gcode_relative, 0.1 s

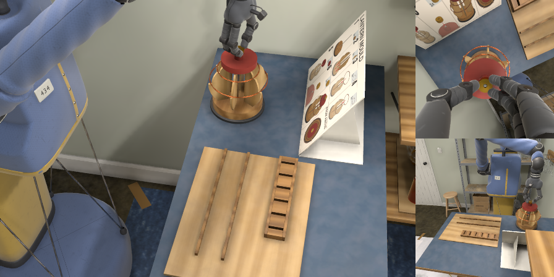R 640 283 241, 0 0 -100, -44 -90 0, 17, tips 0 -22 176, 15 18 178, -15 18 178. Base. Camera 962 -1165 1353, -20 67 -71, 96 27 -1

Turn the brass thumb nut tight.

G91 G1 X-0.7 Y-0.6 Z0.2 A-0.4 B-0.1 C-7.1 S3.0
